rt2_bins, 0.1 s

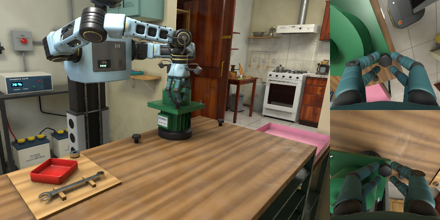R 535 8 1070, 0 0 -100, 11 -99 0, 22, tips 18 -19 131, 19 19 131, -19 19 131, -19 -18 131. L 397 168 1069, 1 0 -100, -89 45 -1, 20, tips 19 19 131, 19 -17 131, -19 -18 131, -19 19 131. Base. Camera 1072 -701 1253, -63 74 -25, 76 65 3

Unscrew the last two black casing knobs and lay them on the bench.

0 128 128 128 128 128 128 203 128 128 128 128 128 128 128 128 128 128 128 128 128 128 128 128 128 128 205 128 128 128 128 128 128 128 128 128 128 128 128 128 128 128
